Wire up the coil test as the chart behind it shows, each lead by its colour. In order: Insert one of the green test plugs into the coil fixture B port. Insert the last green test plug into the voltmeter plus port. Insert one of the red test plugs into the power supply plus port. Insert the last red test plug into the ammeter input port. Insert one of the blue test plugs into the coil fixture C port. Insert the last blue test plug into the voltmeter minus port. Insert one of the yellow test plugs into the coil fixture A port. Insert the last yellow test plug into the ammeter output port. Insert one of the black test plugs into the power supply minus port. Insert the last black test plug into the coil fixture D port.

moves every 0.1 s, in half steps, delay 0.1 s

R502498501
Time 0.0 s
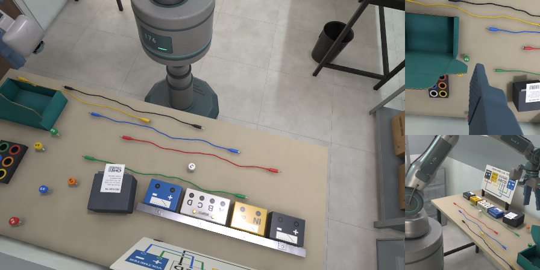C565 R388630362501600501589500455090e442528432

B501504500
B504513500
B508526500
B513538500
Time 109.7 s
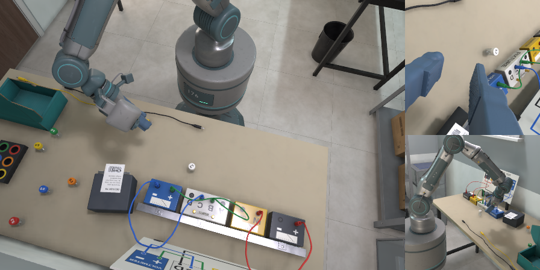C565 R466669338559578481537453420038e485558400

R489532541517522472500
R489534541517522472500
R488534538517522472500
R488536538517522472500
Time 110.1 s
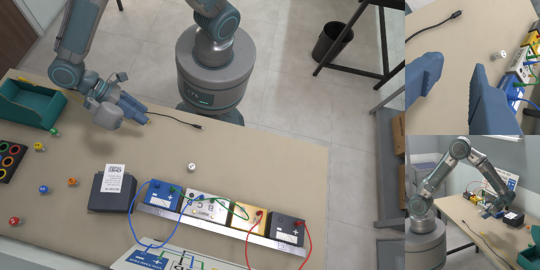C565 R463676346571567479514457411038e474564399

R488536538516522474500
R490536539516522474500
R491536537517522472500
R489538536517522472500
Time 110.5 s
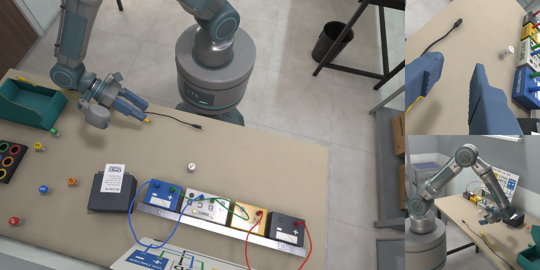C565 R460684354580554473490469406038e459574400

R489540534517522472500
R490540533516522474500
R492538521513520477500
R497534509511516483500
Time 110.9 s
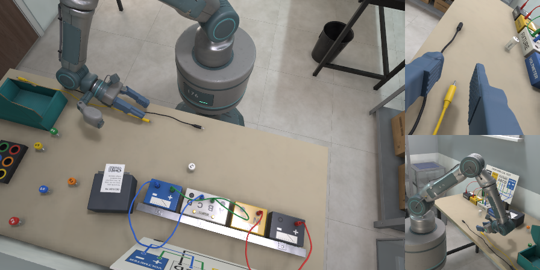C565 R458693360585541466470483406038e448584402

R501528503
R502518501
R503506499500500500500
hold
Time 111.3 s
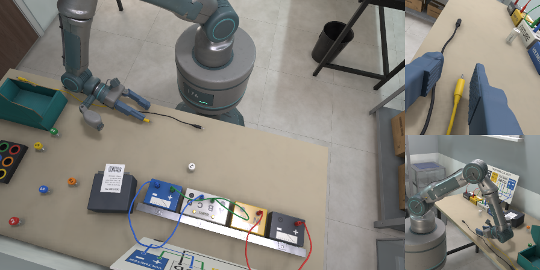C565 R457697361585539464466487407038e445588402

R502498501
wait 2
R504500501499500502479
R504504501
R502506501
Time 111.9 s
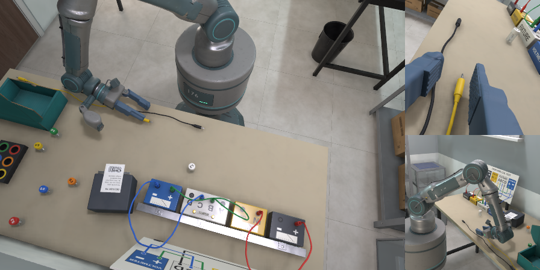C565 R457697361585538464466487407036e444588402

R502508501
R502508501500498500500
R504508501
R502506501
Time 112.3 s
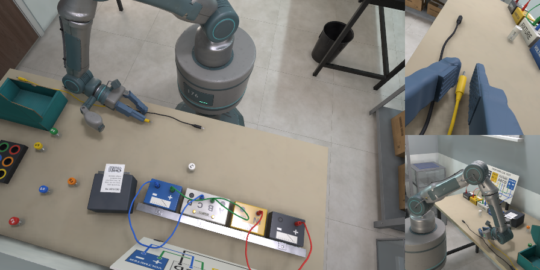C565 R457699361585539464467487407017e443590401

R502506501
R502508501
R502508501
R502510501
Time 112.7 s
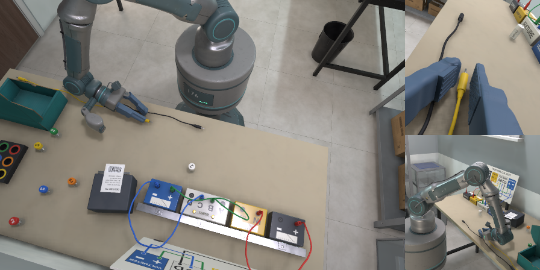C565 R457701361585539465467487406017e442592401

R502510501
R504510499
R503508499
R502498501
